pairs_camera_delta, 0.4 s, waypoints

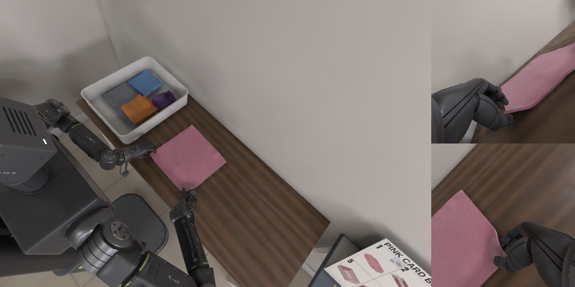R -135 212 996, -44 -48 76, 58 49 65, 13, tips 12 27 104, 18 52 105, 4 52 105, -10 52 102, -24 54 92. L -308 47 1064, 33 19 93, -75 65 13, 18, tips 12 -24 104, 18 -54 105, 3 -55 105, -11 -55 102, -23 -57 92. Base. Camera 1828, 13 -45 -89

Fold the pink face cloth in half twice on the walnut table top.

R: position x=+0 y=+4 z=-5 grip=+6 thumb thumb_x=+0 thumb_y=-3 thumb_z=+0 index index_x=+0 index_y=+2 index_z=+0 middle middle_x=+0 middle_y=+2 middle_z=+0 ring ring_x=+0 ring_y=+2 ring_z=+0 little little_x=+0 little_y=+4 little_z=+0 | L: position x=-5 y=+1 z=-3 grip=+7 thumb thumb_x=+0 thumb_y=+4 thumb_z=+0 index index_x=+0 index_y=-4 index_z=+0 middle middle_x=+0 middle_y=-4 middle_z=+0 ring ring_x=+0 ring_y=-4 ring_z=+0 little little_x=+0 little_y=-4 little_z=+0
